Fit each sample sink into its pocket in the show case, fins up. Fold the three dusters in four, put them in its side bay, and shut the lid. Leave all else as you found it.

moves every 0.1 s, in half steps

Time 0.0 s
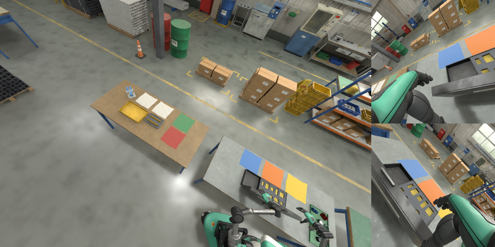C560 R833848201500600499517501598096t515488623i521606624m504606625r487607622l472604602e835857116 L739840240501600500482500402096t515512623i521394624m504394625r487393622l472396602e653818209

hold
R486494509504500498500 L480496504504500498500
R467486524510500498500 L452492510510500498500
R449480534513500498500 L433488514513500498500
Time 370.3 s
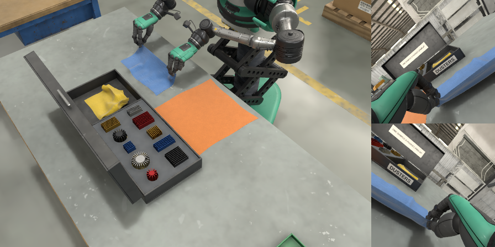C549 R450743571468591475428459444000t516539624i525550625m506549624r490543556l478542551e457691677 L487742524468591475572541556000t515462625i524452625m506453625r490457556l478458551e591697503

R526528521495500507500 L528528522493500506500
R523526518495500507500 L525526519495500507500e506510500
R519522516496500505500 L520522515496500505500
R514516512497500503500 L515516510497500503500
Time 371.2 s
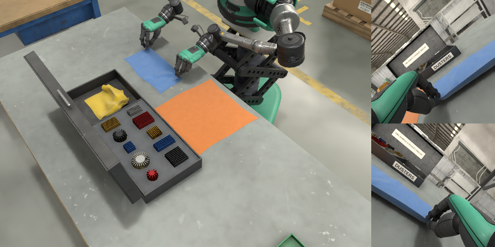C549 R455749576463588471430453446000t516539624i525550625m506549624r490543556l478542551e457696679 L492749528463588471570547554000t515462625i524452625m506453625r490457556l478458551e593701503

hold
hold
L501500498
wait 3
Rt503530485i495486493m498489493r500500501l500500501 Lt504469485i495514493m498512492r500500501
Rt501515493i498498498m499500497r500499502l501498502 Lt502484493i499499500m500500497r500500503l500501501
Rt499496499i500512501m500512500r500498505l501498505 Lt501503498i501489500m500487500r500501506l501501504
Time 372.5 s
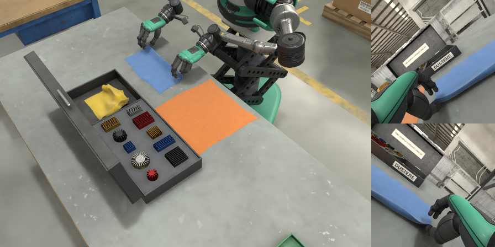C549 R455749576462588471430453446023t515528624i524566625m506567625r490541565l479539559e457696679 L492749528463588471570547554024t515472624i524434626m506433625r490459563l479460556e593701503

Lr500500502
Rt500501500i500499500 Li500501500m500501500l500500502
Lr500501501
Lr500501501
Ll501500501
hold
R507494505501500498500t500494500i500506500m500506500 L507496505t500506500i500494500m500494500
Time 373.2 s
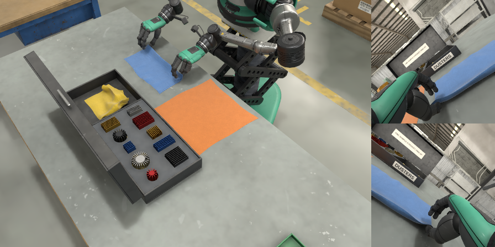C549 R456749576463588471430453446022t515528624i524565625m506566625r490540566l478539559e457696679 L492749528463588471570547554023t515473624i524435626m507434625r490460566l479461559e593701503

R518484514501500496500t500488500i500512500m500511500 L514486512501500496500t500511500i500488500m500488500
R521472517507496494500m500510500 L518474514505502493500
R516462513511488489500 L514464512506508490500
R507456503513480488500 L507458505508512486500
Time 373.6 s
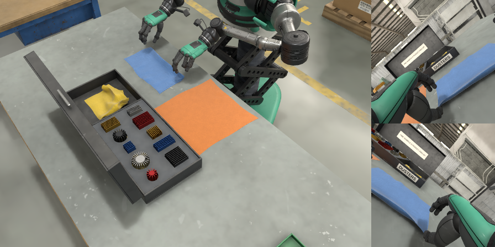C549 R459743579470592474431460439045t515517624i524577625m506577625r490540566l478539559e459694683 L496743531467591475574541553045t515483624i524423626m507423625r490460566l479461559e596699503

R500454496513476488500 L497456497510516485500
R497454492513474488500e515474528 L490456492511520483500e518490503
R495454491514474486500 L489454489511520483500e517472505
R495456491514474486500 L489456489510520485500
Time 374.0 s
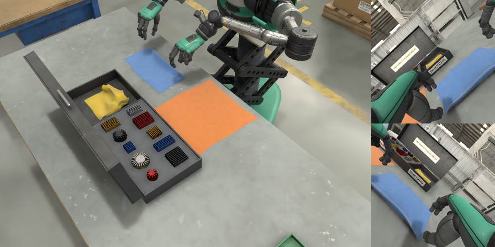C549 R459733577483596480441473424045t515516624i524577625m506577625r490540566l478539559e462688689 L494733529476596486585528544046t515483624i524423626m507423625r490460566l479461559e601695504

R497458492511472489500 L487456490508520486500
R501474492510472491500 L485474490505522487500
R502484486510472496500 L479484487504524489500
R505492483510470497500 L476492484504526491500
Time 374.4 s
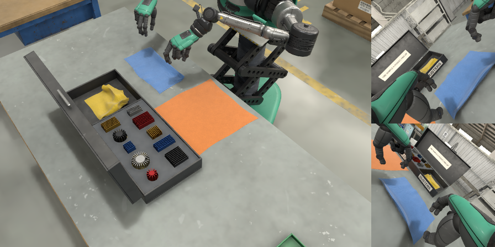C549 R459728575492599485458483411045t515516624i524577625m506577625r490540566l478539559e462685689 L490728527484598494594517530046t515483624i524423626m507423625r490460566l479461559e601691504

R507496483509468499500 L476494484501526492500
R506496485509468499500 L476496486499526491500
R506496485507470499500 L476496486501526492500
R507496483508470497500 L476496486501526492500
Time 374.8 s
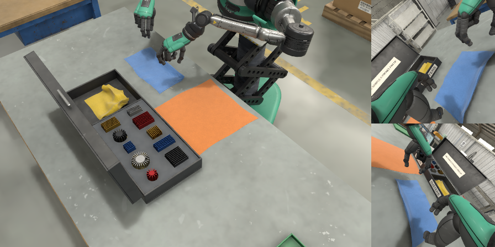C549 R461727571496599490479489403045t515516624i524577625m506577625r490540566l478539559e461685685 L485727524489599497599511511046t515483624i524423626m507423625r490460566l479461559e596691504

R507496483510470497500 L476496486501526492500e471494501
R509496484509468499500 L476496486501526492500e469494502
R508496486509470499500 L476496484499526491500e464498503
R506494485507472499500 L479494487499524491500e464502503
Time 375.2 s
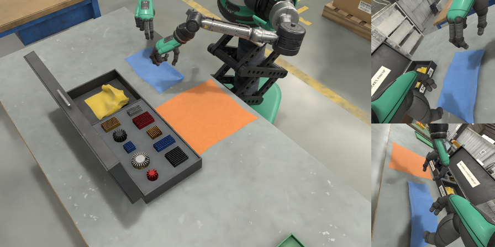C549 R463726568499600496502496400045t515516624i524577625m506577625r490540566l478539559e460685679 L480727521496600499600504491046t515483624i524423626m507423625r490460566l479461559e589690505

R505498487507474499500 L480496490501522492500e466502504
R504498489507478499500 L482498491500518494500e473500504
R503498493504484500500 L488498493500512496500
R504496495 L495498496501506498500
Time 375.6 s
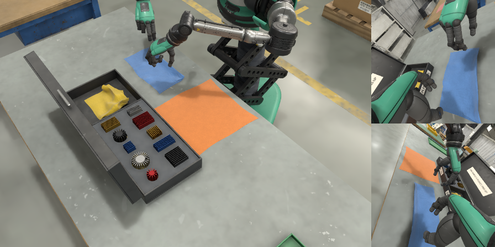C549 R463726566500600500516500401045t515516624i524577625m506577625r490540566l478539559e458685673 L477726519500600500598500480046t515483624i524423626m507423625r490460566l479461559e583690505

R503496499500498500500
L500498500
hold
hold
hold
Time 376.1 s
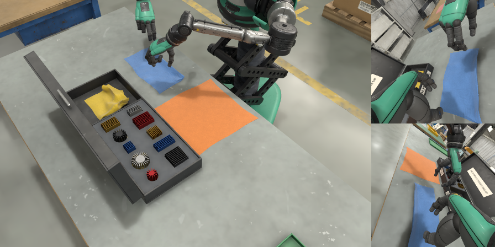C549 R464726566500600500517500401045t515516624i524577625m506577625r490540566l478539559e458685673 L477726519500600500598500479046t515483624i524423626m507423625r490460566l479461559e583691505

R501502498500494500500 L491502501500506500500
R502504494500488500500 L481504503498514499500
R504506489500482500500 L470508505498522499500
R508506486500478500500 L461510506500528500500
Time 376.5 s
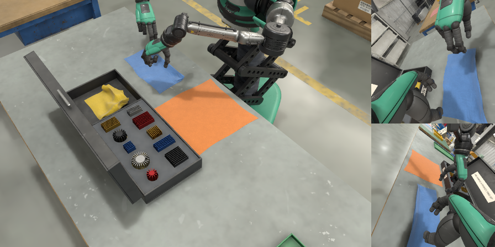C549 R464727564500600500524500403045t515516624i524577625m506577625r490540566l478539559e458686671 L473727520500600499595500470046t515483624i524423626m507423625r490460566l479461559e578692506

R508508486500474500500 L457510506500530500500
R508508486500474500500 L458510509500530500500
R508508486500474500500e498504473 L460514518500530500500
R508510486500476500500 L465516527500528500500
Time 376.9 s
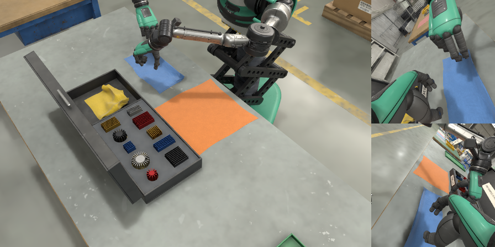C549 R466729561500600500545500411045t515516624i524577625m506577625r490540566l478539559e457688665 L463730523500600500585500447046t515483624i524423626m507423625r490460566l479461559e565695510

R510512480500478500500 L470520531500528500500
R516518476500478500500 L471520536500530500500
R521528470500482500500 L473524539500530500500e452508528
R525536465499486502500 L473522539500528500500
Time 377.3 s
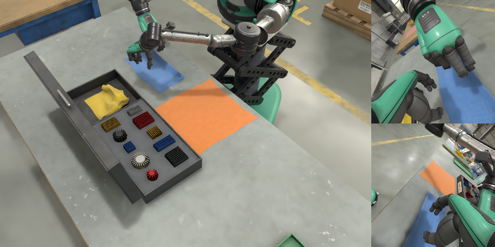C549 R469734555500600500557500418045t515516624i524577625m506577625r490540566l478539559e456691657 L456735530500600500571499430046t515483624i524423626m507423625r490460566l479461559e555698516

R524546469499488502500 L478528534500526500500
R518552477498492499500 L482538529500522500500
R510554487 L487546516499512502500
R502550494e498518499 L494550509501506503500
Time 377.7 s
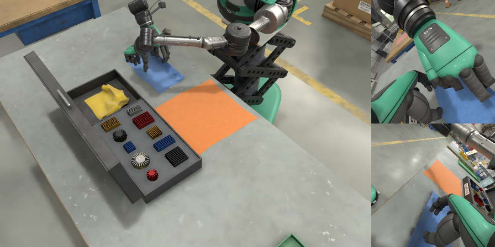C549 R473745551501600500561499421045t515516624i524577625m506577625r490540566l478539559e456696652 L453744535500600500561500421046t515483624i524423626m507423625r490460566l479461559e548702521

R502538501e498512499 L499544502
R502526501498500499500e499508504 L502532501
R502514501 L502516501
L500502500
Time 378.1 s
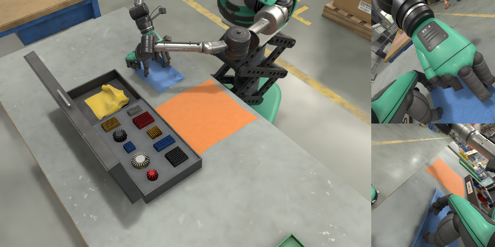C549 R473750551501600499561498421045t515516624i524577625m506577625r490540566l478539559e456698652 L453750536499600500561500421046t515483624i524423626m507423625r490460566l479461559e548706520

hold
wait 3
R500500500 L502500501
R500504500 L502504501
R500506500 L500506500
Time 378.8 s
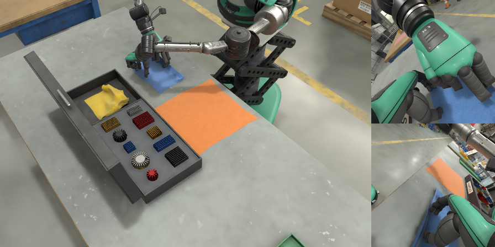C549 R473751551501600499561499421045t515516624i524577625m506577625r490540566l478539559e456698652 L453750536499600500561501421046t515483624i524423626m507423625r490460566l479461559e548706520

R500508500 L500508500
R500506500 L500508500
R502506501 L502506501
R500506500 L502508501
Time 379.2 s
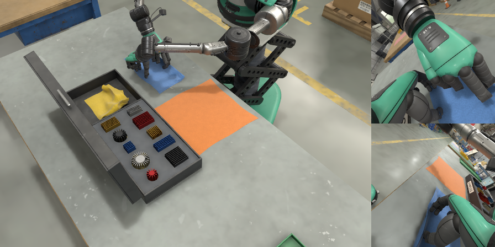C549 R473752551501600499561498421045t514516624i524577625m506577625r490540566l478539559e456699652 L453751536499600500561501421046t515483624i523423625m507423625r490460566l479461559e548706520

R500508500
R500510500t501500500
hold
L500510500t500501501
Ri500501500
Li501499500
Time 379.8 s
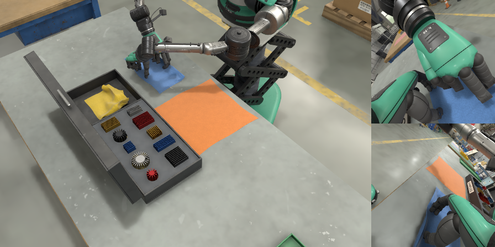C549 R473752551501600499561498421046t514516624i524577625m506577625r490540566l478539559e456699652 L453751536499600500561501421046t515484625i523423625m506423625r490460566l479461559e548707520

R497508501
Rt502500501
Rt502500501
R500508500
hold
Rt501505500i500496500m500495500 Lt500495500i500505500m500505500
Ri500495500 L501508498
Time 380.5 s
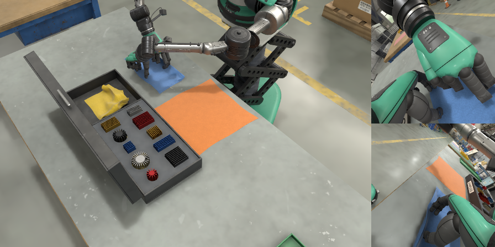C549 R473752551500600499561499421044t514517625i524577625m506576625r490540566l478539559e456699652 L453751536499600500561500421045t515483625i524424625m507424625r490460566l479461559e548706520

Rm500495500 Lt500494500i500505500m500505500
Rt501505500i500495500m500495500 Lt500494500i500505500m500505500
Rt501505500i500495500 Lt500494499i500505500m500505500
Rt500505500i500495500m500495500 Lt501494499i500505500m500505500
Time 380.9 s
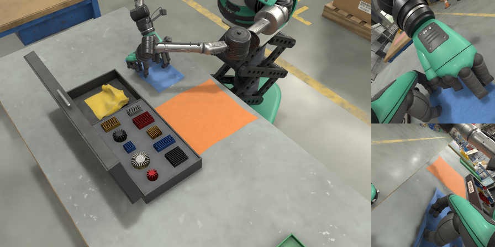C549 R473752551500600499561499421035t515519625i524570625m506569625r490540566l478539559e456699652 L453751536499600500561500421033t514478625i524430625m507431625r490460566l479461559e548706520

Rt500506499i500495500m500496500 Lt501494500i500505500m500505500
R500506500t500507499i500495500m500495500 L499510497i500505500m500505500
Rt501506500i500495500m500495500 Lt500496500i500505500m500505500
R498508499i500495500m500495500 Lt500495500i500505500m500505500
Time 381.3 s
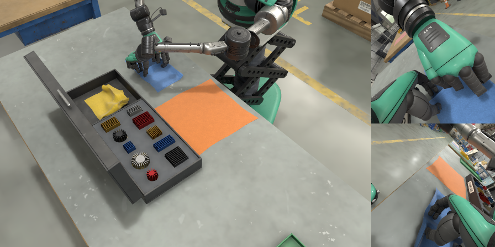C549 R473752551500600499561499421024t514524624i524564625m506563625r490540566l478539559e456699652 L453751536499600500561501421022t515473625i524436625m507437625r490460566l479461559e548706520

R498508499t501505500i500495500m500495500 Lt500495500i500505500m500505500
Rt501506500i500495500m500495500 L500508500t500495500i500505500m500505500
Rt500507500i500494500m500495500 Lt500495500i500505500m500505500
Rt500507500i500494500m500495500 L499510497t500494500i500505500m500505500
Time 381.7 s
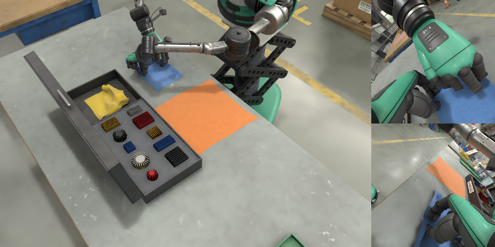C549 R473752551501600499561499421015t515527625i524558626m507557625r490540566l478539559e456699652 L453751536499600500561500421011t515468625i524442626m507444625r490460566l479461559e548706520

Rt500508500i500494500m500495500 Lt500494500i500506500m500505500
Rt501508499i500493499m500495500 Lt500494500i499506500m500505500
Rt501504499i500492499m500495500 L500510500t499493499i499507499m500505500
Ri499493498m500494500 Lt499497499i499508498m500506499
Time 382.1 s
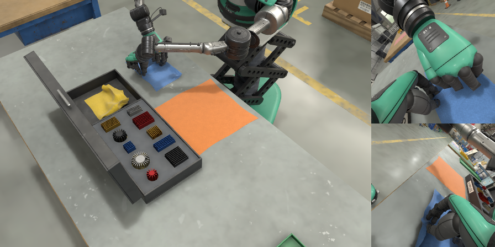C549 R473752551501600499561499421004t514532625i525552626m507551626r490540566l478539559e456699652 L453751536499600500561501421002t515465625i524447626m507449626r490460566l479461559e548706520

Rt501510497i498496498m499497498 Lt501484495i498508497m499507496r500500499l500500499
Rt502523493i497491496m499493495r500500498l500501498 Lt503471488i496514494m498512492r500500497l500500497
Rt504534486i496487494m498489492r500500497l501500497 Lt504461481i494518491m497516489
Rt505535484i496485493m498486491l501501497 L499508497i494518492m498516490r500500497l501500497
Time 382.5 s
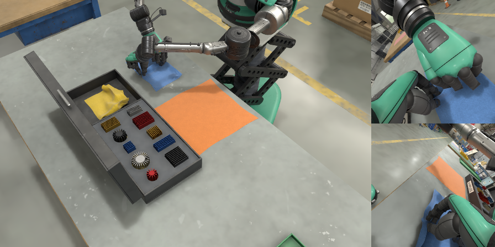C549 R473752551501600499561498421000t515535624i524549625m507549625r490540564l479539557e456699652 L453751536499600500561500421000t516464625i525449626m506450625r490460563l479460557e548706520

Rr500500497l501501498 Lr500500497
Rt505535483i495484492r500500497l501501498 Ll501499498
Ri498483492m497485491l500500498 Li495519491r500500497l500500498
Rr500500497l500500498 Ll500500498
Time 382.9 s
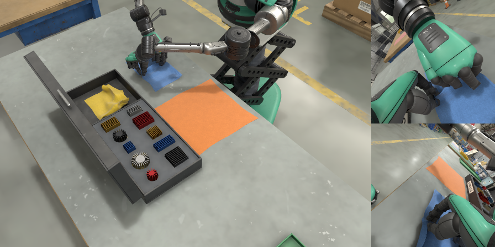C549 R473752551501600499561498421000t514536624i523550625m507549625r491540561l479540554e456699652 L453751536499600500561501421000t515464625i523448626m507451625r490460560l479460554e548706521

Rl500500498 Lr500499497l500500498
R500500500r499501497l500501498 L498500499l500499498
R500486500 L498486499r500499498
R500470500l500501499 L500470500r500499499l500499499
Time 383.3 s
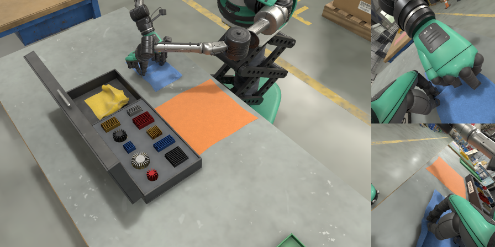C549 R473751551501600499561499421000t514536624i522550625m507549625r490541558l479541552e456699652 L453750535500600500561500421000t515464625i524448626m507451625r490459557l478459552e548706521

R500454500r500501499l500501499 L502454501l500499499
R502448501 L502450501r500499499
R502450501r500501499 L500450500501498498500r500499499
R500452500r500501499e504476495 L498452499r499499499
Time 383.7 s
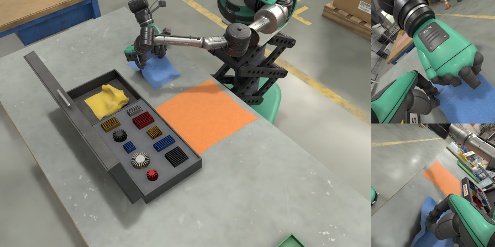C549 R473741551501600499561498421000t514536624i522550625m507549625r490542557l478542551e456695652 L453740535500600500561500421000t515464625i524448626m507451625r490458556l478458551e547702521

R500452500e505474493 L499450502
R500450500501498498500r500501499e505478493 L501450503
R499450502 L500450500
R500450500 L500452500
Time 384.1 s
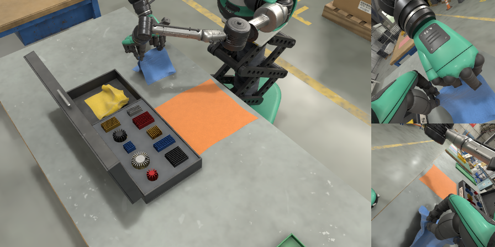C549 R473730551502600499562498422000t514536624i522550625m507549625r490543556l478542551e457691651 L453729536500600500562500421000t515464625i524448626m507451625r489457556l478458551e546697523

R498452499 L498452499498498499500
R496454500500496500500 L496454499498496499500e491470516
R491456501500492500500 L495456496500494500500e491470516
R487460501500490500500 L492460493500490500500
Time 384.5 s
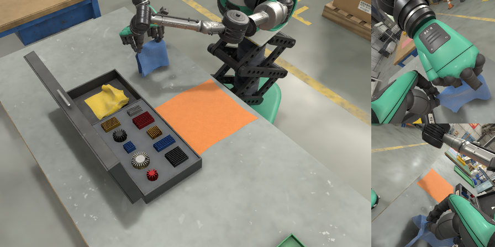C549 R472720551502600499564498423000t514536624i522550625m507549625r490543556l478542551e458687649 L452719535500600500563500423000t515464625i524448626m507451625r489457556l478458551e544691526

R481466499500488500500 L489466491500486500500
R477468497500484500500 L487468490500484500500
R475470498502482501500 L486468488500484500500
R477470499502484501500 L485470490500484500500
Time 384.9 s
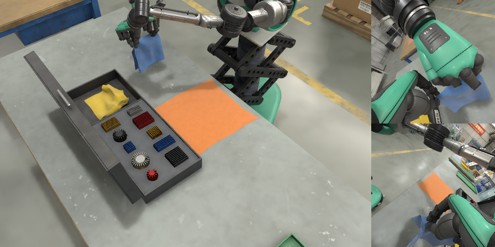C549 R467713550502600499572498431000t514536624i522549625m507549625r490543556l478542551e460686644 L449712533500600500572500430000t515464625i524448626m507451625r489457556l478458551e542687530

R478474500500486500500 L487474490498484499500
R481480499500488500500 L490478494498486499500
R486486498500490500500 L491484494499490502500
R492490499 L495492496
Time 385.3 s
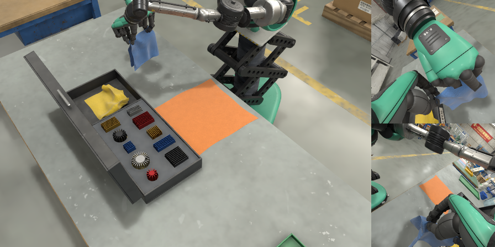C549 R463708550502600500579498438000t514536624i522549625m507549625r490543556l478542551e462685638 L447707531500600500578500438000t515463625i524448626m507451625r489457556l478458551e539684534

L499496497500498500500
hold
hold
hold
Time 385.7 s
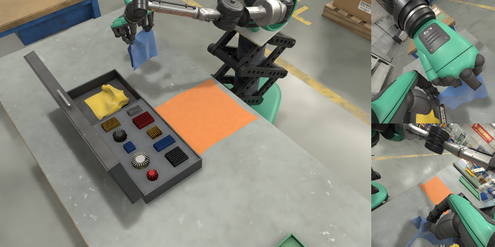C549 R462708550502600500579498438000t514536624i522549625m507549625r490543556l478542551e462685638 L446707531501600500579500438000t515463625i524448626m507451625r489457556l478458551e539684535

hold
hold
hold
hold
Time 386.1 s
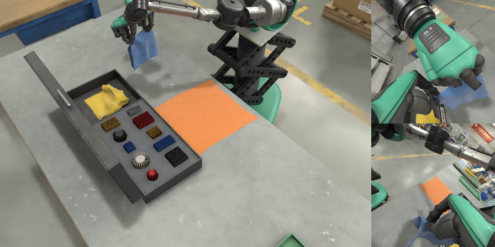C549 R462708550502600500579498438000t514536624i522549625m507549625r490543556l478542551e462685638 L446707531500600500579500438000t515463625i524448626m507451625r489457556l478458551e539684535

hold
hold
hold
hold
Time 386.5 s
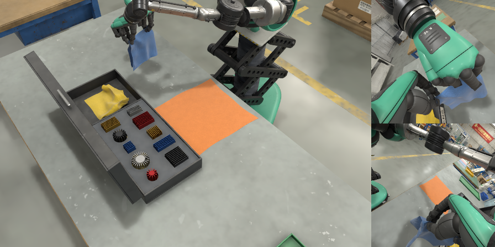C549 R462708550502600500579498438000t514536624i522549625m507549625r490543556l478542551e462685638 L446707531500600500579500438000t515463625i524448626m507451625r489457556l478458551e539684535

hold
hold
B501500499
B504501498
B508503495
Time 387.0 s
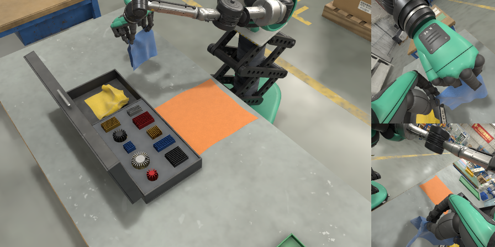C549 R462708550502600500579498438000t514536624i522549625m507549625r490543556l478542551e462685638 L446707531500600500579500438000t515463625i524448626m507451625r489457556l478458551e538684534

B513504491
B517505488
B521506486
B524507484
